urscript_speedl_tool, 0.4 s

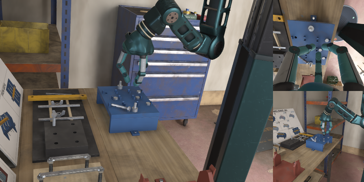R 33 327 840, -1 100 0, 99 1 -11, 21, tips 0 -19 152, 17 10 152, -16 9 152. Base. Camera 442, 5 40 92, 99 -13 0

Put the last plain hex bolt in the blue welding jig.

speedl(in_tool([-0.181, -0.151, 0.000, 0.00, 0.01, -0.28]), a=5)
rq_move(217)
set_thumb([0.000, 0.000, 0.000])
set_index([0.000, 0.000, 0.000])
set_middle([-0.003, 0.002, 0.000])
set_base([0.000, 0.000, 0.000])
